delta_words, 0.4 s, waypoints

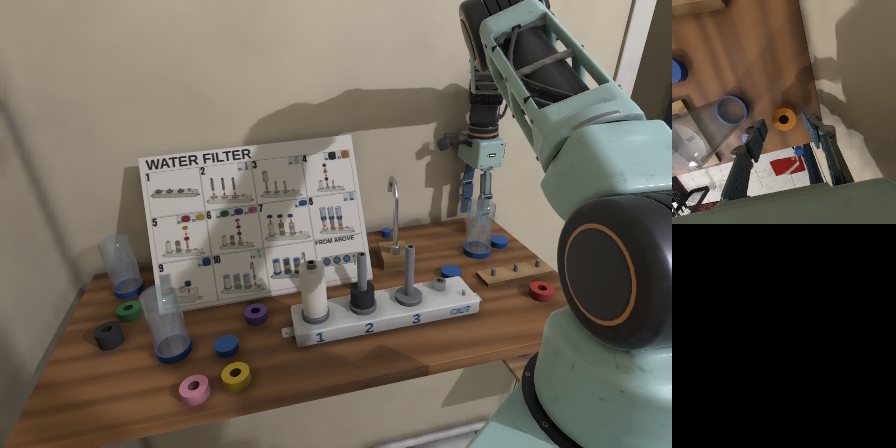R 303 452 890, 0 100 0, -19 0 98, 62. Base. Camera 1367, -2 47 88, 100 5 0

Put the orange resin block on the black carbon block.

R right 1 down 27 tipnear 1 cw 1 B500500500
